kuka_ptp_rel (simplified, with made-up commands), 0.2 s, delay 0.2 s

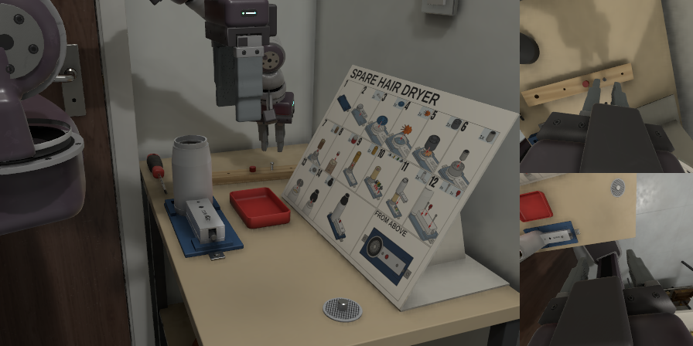R joints 1 -14 30 119 0 44 14, 316 -193 286, 1 0 -100, -25 -97 0, 71. L joints -8 58 27 46 -26 39 71, 635 165 84, 25 24 -94, 69 -72 0, 24. Torso joints 737. Base. Camera -19 -718 429, 54 77 -35, 82 -57 0

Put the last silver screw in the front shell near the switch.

L: PTP_REL {A1 0.36, A2 2.86, A3 -0.27, A4 -1.51, A5 0.39, A6 -1.41, A7 -0.16}
